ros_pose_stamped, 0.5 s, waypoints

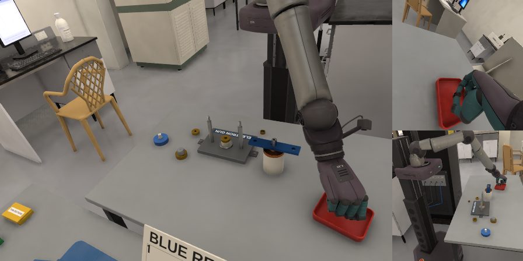R 586 418 27, 5 5 -100, 66 75 7, 2, tips 18 33 107, 19 56 108, 7 44 66, -10 42 59, -22 41 53. Base. Camera 1027 426 578, -58 -56 -60, -60 79 -15
pose: {position: {x: 0.5862, y: 0.4180, z: 0.0265}, orientation: {x: 0.350, y: 0.936, z: 0.030, w: 0.014}}
gripper: {position: 0.0016}
thumb: {thumb_x: 0.0181, thumb_y: 0.0332, thumb_z: 0.1068}
index: {index_x: 0.0186, index_y: 0.0555, index_z: 0.1083}
middle: {middle_x: 0.0066, middle_y: 0.0440, middle_z: 0.0662}
ring: {ring_x: -0.0099, ring_y: 0.0418, ring_z: 0.0590}
little: {little_x: -0.0219, little_y: 0.0408, little_z: 0.0531}
base: {forward: 0.0000, left: 0.0000, turn_left: 0.000}

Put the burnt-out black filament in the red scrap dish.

pose: {position: {x: 0.5861, y: 0.4185, z: 0.0133}, orientation: {x: 0.350, y: 0.936, z: 0.030, w: 0.014}}
gripper: {position: 0.0009}
thumb: {thumb_x: 0.0180, thumb_y: 0.0345, thumb_z: 0.1057}
index: {index_x: 0.0196, index_y: 0.0515, index_z: 0.1064}
middle: {middle_x: 0.0066, middle_y: 0.0441, middle_z: 0.0657}
ring: {ring_x: -0.0100, ring_y: 0.0420, ring_z: 0.0586}
little: {little_x: -0.0212, little_y: 0.0413, little_z: 0.0517}
base: {forward: -0.0001, left: 0.0002, turn_left: 0.000}
